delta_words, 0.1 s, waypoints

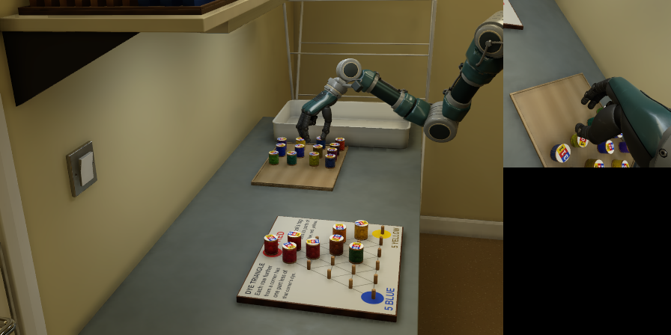R 172 585 1726, -5 100 -2, -96 -5 -29, 35, tips 15 22 124, 24 72 125, 6 72 125, -10 40 66, -22 39 59. Base. Camera 708, -1 37 93, 100 4 0

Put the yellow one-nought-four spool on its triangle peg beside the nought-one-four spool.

R right 6 down 32 away 48 cw 4 close 1t500500500i500500500m500500500r500500500l501500500 B500500500
